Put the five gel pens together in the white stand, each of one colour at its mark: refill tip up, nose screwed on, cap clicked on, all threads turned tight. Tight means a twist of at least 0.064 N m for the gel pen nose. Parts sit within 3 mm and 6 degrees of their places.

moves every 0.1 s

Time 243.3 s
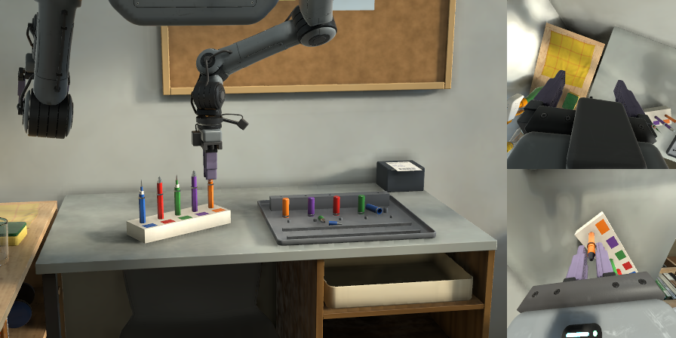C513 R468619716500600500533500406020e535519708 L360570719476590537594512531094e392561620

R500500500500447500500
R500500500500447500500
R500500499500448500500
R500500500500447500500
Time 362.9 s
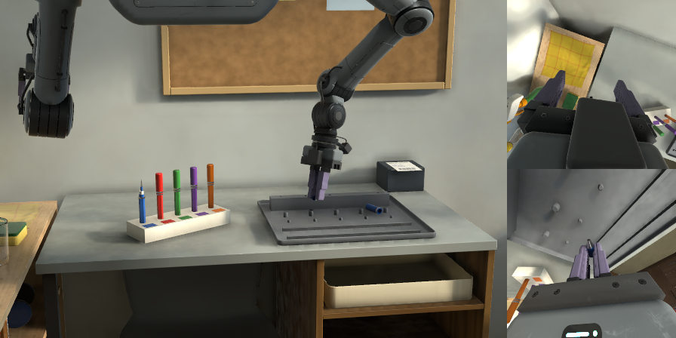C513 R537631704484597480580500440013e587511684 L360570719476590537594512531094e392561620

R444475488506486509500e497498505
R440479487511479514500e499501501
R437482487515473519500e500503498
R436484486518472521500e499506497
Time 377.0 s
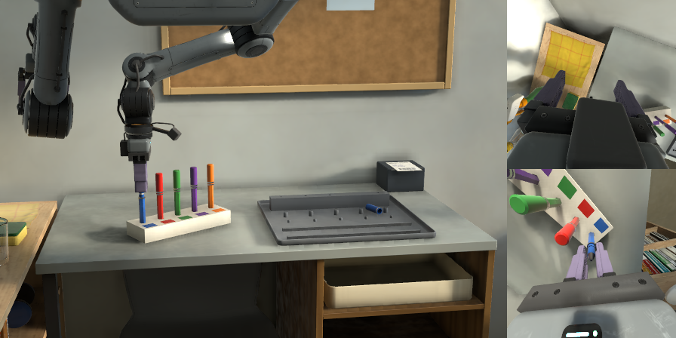C513 R428619684500600500518500402020e495525697 L360570719476590537594512531094e392561620

R500500500500450500500
R500500500500449500500e491481508
R500500499500449500500
R500500500500450500500
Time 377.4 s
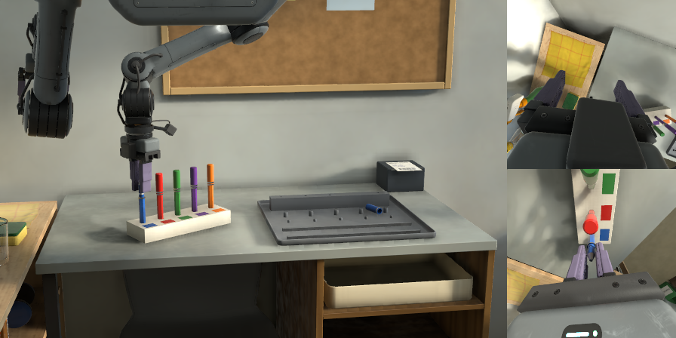C513 R428619684500600500581500442020e492517700 L360570719476590537594512531094e392561620

R500500500500449500500
R500499500500449500500e495491502
R500499500500449500500e499499500
R500500500500449500500e498499500
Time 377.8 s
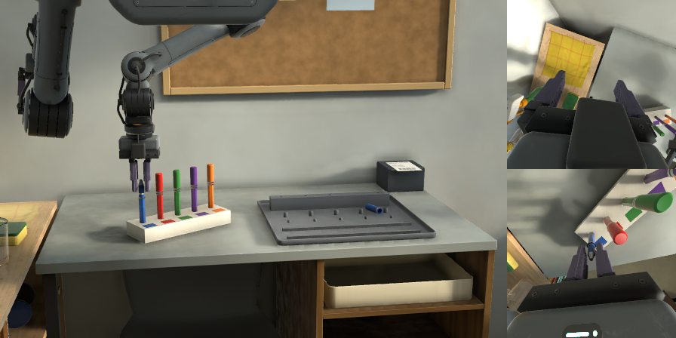C513 R428619684500600500599500516020e490513701 L360570719476590537594512531094e392561620

R500500500500449500500e497499500
R500500500500449500500e499500500
R500500500500450500500e501501500
R500500500500449500500e500500500
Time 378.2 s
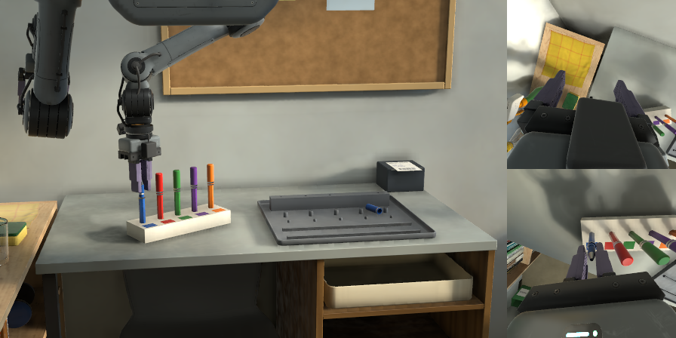C513 R428619684500600500567500574020e489513701 L360570719476590537594512531094e392561620

R500500500500449500500e500499500
R500500500500450500500e501501500
R500500500500450500500e501502500
R500500500500451500500e500499500
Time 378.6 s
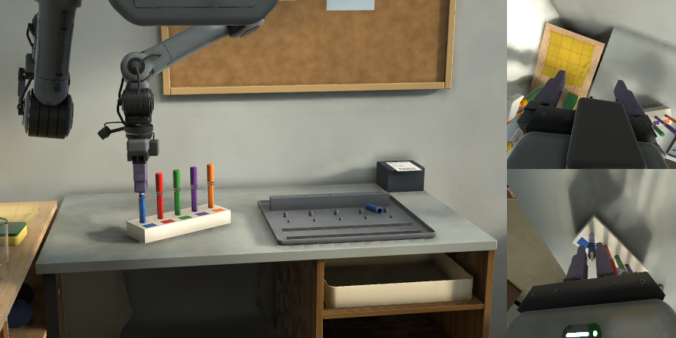C513 R428619684500600500497500600020e489513701 L360570719476590537594512531094e392561620

R500500500500461500500e501502499
R500500500500473500500
R501500499500486500500
R500500500
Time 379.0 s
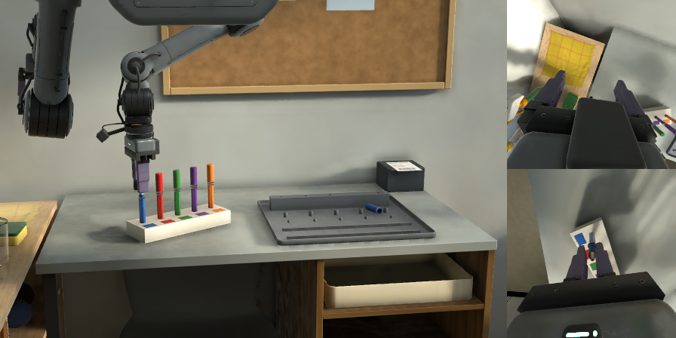C513 R428619684500600500455500589020e489513701 L360570719476590537594512531094e392561620

hold
R500500500500500500480
hold
hold
hold
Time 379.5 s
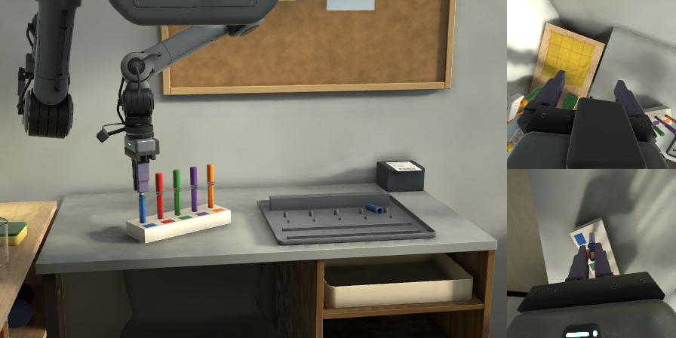C513 R428619684500600500454500589016e489513701 L360570719476590537594512531094e392561620

hold
hold
hold
hold
R500500500500522500504
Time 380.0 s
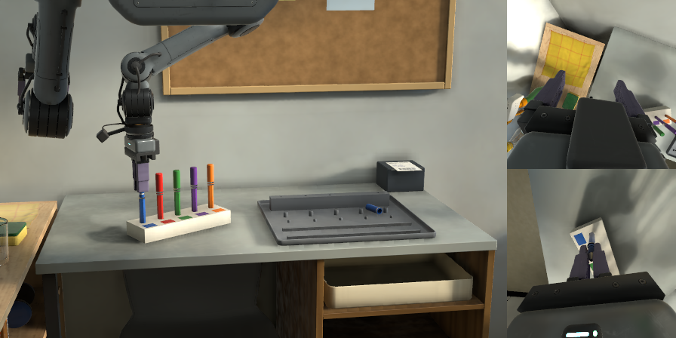C513 R428619684500600500454500589012e489513701 L360570719476590537594512531094e392561620

R500500500500543500500
R500500500500551500500
R500500500500551500500
R500501500500551500500
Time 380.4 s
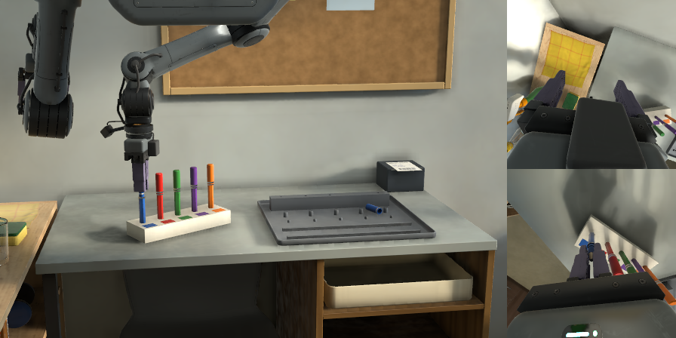C513 R428619684500600500524500597012e493520699 L360570719476590537594512531094e392561620

R500501500500551500500
R500501500500552500500
R500500500500552500500
R500500500500551500500
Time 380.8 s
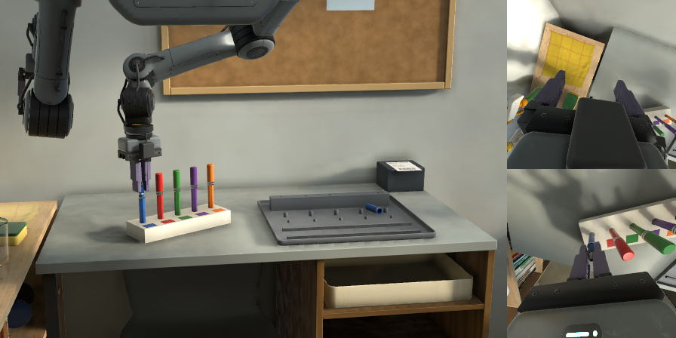C513 R428619684500600500585500552012e496527695 L360570719476590537594512531094e392561620

R500501500500551500500
R500501499500551499500
R500501499500551499500e502509493
R500500499500551500500e501505496
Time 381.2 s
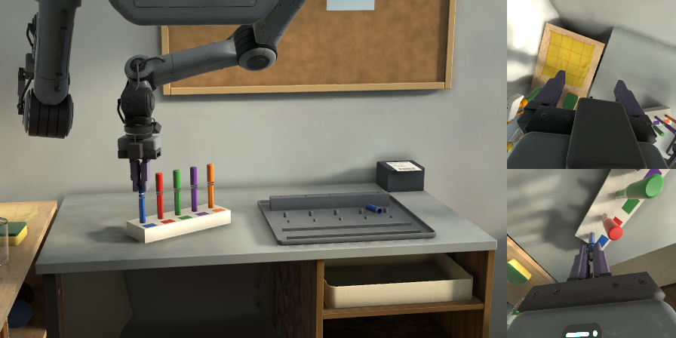C513 R428619684500600500597500477012e498532692 L360570719476590537594512531094e392561620

R501500500499552500500e501502498
R500500500499552500500e500500499
R500500499500551500500e499500500
R500500499500551500500e499499501
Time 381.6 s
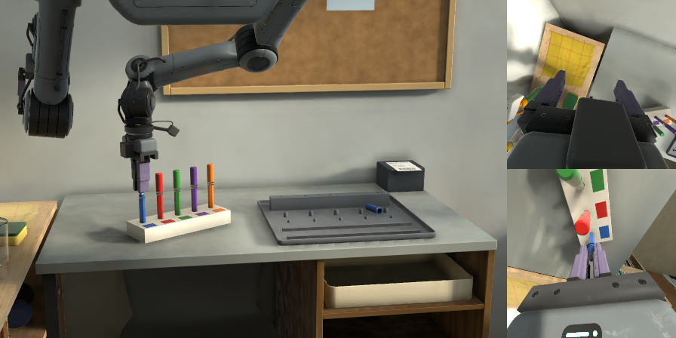C513 R428619684500600500561500420012e499533691 L360570719476590537594512531094e392561620

R500500499499551500500e499499500
R500500500499551500500e500502498
R500500499499552500500e500501499
R500500499500552500500e500501499
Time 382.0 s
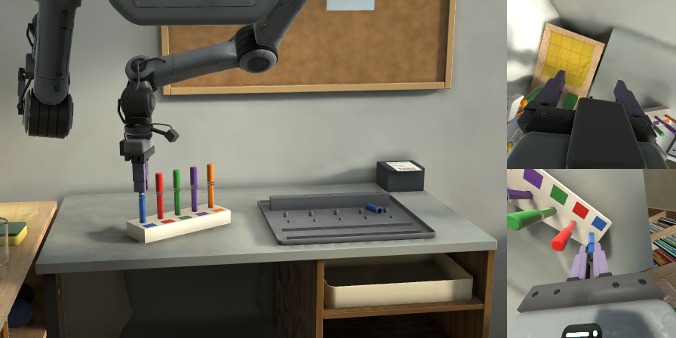C513 R428619684500600500478500403012e499533691 L360570719476590537594512531094e392561620

R500500499500551500500e500501499
R500500500499552500500
R500500500499550500500
R500501499500539500500
